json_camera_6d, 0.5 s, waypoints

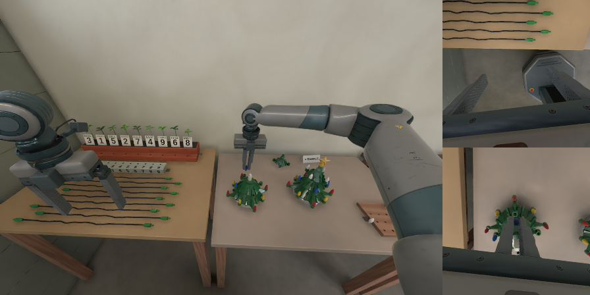R 120 90 698, 0 82 57, 100 2 -3, 12. L -343 157 397, 0 82 58, 99 -7 10, 128. Base. Camera 1372, 0 -82 -58
{"right": {"position": [0.120, 0.090, 0.698], "rotation": [0.036, -0.572, 0.819, 0.999, 0.017, -0.032], "gripper": 0.012}, "left": {"position": [-0.343, 0.157, 0.397], "rotation": [-0.123, -0.571, 0.811, 0.992, -0.069, 0.102], "gripper": 0.128}, "base": [0.000, 0.000, 0.000]}

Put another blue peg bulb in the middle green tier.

{"right": {"position": [0.116, 0.093, 0.703], "rotation": [0.036, -0.578, 0.815, 0.999, 0.022, -0.028], "gripper": 0.011}, "left": {"position": [-0.342, 0.157, 0.396], "rotation": [-0.123, -0.572, 0.811, 0.992, -0.068, 0.102], "gripper": 0.128}, "base": [0.000, 0.000, 0.000]}
